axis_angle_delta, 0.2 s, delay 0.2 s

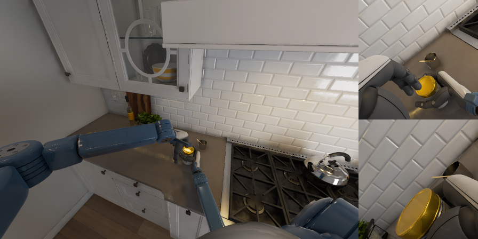R 765 -357 79, 91 40 -9, 40 -92 -2, 49, tips 20 26 176, 29 104 178, 6 88 176, -18 92 172, -39 132 153. L 615 -265 245, 0 -2 -100, -68 74 -1, 110, tips 21 -1 177, 33 -132 178, 9 -132 178, -14 -57 94, -30 -56 84. Camera 140 -39 820, 76 -35 -54, -41 -91 0

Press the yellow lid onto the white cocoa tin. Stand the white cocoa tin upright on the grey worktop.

right position: -1.4 -0.6 0.0; rotation: 0.54 0.52 0.66 0.1; gripper: 9.2; thumb: 0.1 -2.0 0.1; index: 0.0 1.9 0.1; middle: 0.0 3.2 0.1; ring: 0.0 2.5 0.1; little: -0.1 1.4 -0.7
left position: 0.0 0.0 0.0; gripper: 11.0; thumb: 0.0 0.0 0.0; index: 0.0 0.0 0.0; middle: 0.0 0.0 0.0; ring: 0.0 0.0 0.0; little: 0.0 0.0 0.0
